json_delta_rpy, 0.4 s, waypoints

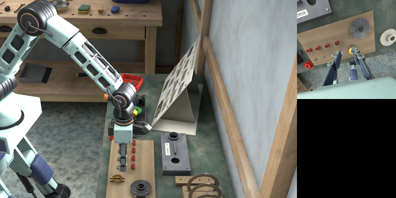R 513 -55 84, -1 0 -100, 23 -97 -1, 42. Base. Camera 799 -1054 1051, -16 81 -56, 98 22 3

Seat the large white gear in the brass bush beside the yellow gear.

{"arm": {"position": {"x": 19.7, "y": -109.3, "z": -5.5}, "rotation": {"roll": 0.0, "pitch": -0.1, "yaw": -0.5}}, "base": {"forward": -0.1, "left": 0.1, "turn_left": 0.0}}
